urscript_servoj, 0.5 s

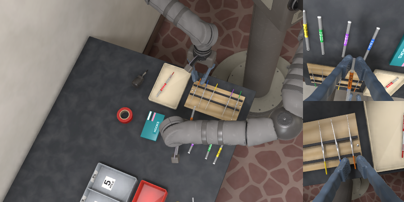R joints 80 14 -103 117 -148 91 48, 390 60 845, 22 14 -97, 56 -83 0, 14. L joints 83 39 -94 78 -108 103 40, 553 224 881, -25 -19 -95, 59 -81 0, 5. Camera 746 683 2447, -9 -38 -92, -84 53 -13
servoj([1.4008, 0.2398, -1.8026, 2.0474, -2.5764, 1.5952, 0.8368]) # right
rq_move(226) # right
servoj([1.4421, 0.6888, -1.6391, 1.3528, -1.8921, 1.8028, 0.6973]) # left
rq_move(244) # left

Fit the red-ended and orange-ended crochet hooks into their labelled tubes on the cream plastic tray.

servoj([1.3617, 0.2381, -1.8301, 2.0227, -2.6152, 1.5706, 0.8518]) # right
servoj([1.4423, 0.6893, -1.6395, 1.3536, -1.8929, 1.8023, 0.6980]) # left
rq_move(250) # left
